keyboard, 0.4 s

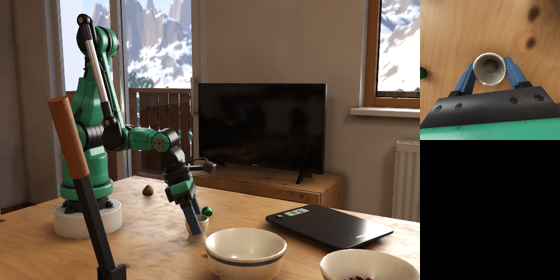R -30 298 820, 33 94 -2, -7 1 -100, 46. Camera 333, 0 16 99, 100 1 0

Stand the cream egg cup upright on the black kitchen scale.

> d10 r26 w1 q1 x10
